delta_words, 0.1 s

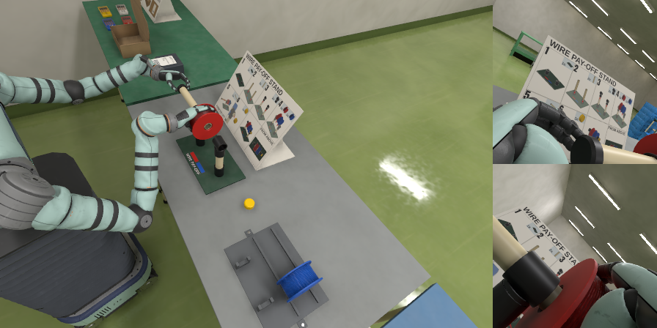R -94 653 698, 58 75 33, 64 -67 38, 81, tips 13 -9 103, 18 96 100, 4 95 102. L -200 654 889, 50 18 -85, -86 0 -51, 30, tips 12 -18 104, 18 -61 105, 3 -60 105. Base. Camera 833, 7 78 62, 100 -9 0

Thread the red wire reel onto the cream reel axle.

R left 2 up 1 away 2 tipaway 0 close 4t499526501i499481505m500484502 L right 1 up 1 near 1 tipaway 0 close 15t503474491i498517495m500509497
